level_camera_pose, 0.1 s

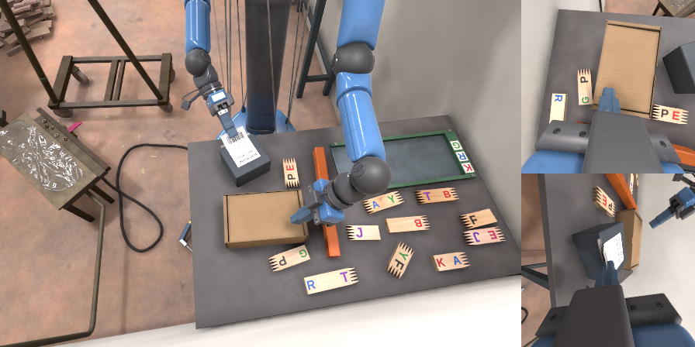R -61 712 468, 44 50 -74, 25 -87 -43, 0. L 116 675 194, -52 84 -16, -9 12 99, 0. Base. Camera 1662, 3 90 43, 100 -3 0
R485678367544550426525413457000 L529669299448584484491512599000 B500500500

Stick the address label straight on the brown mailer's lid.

hold
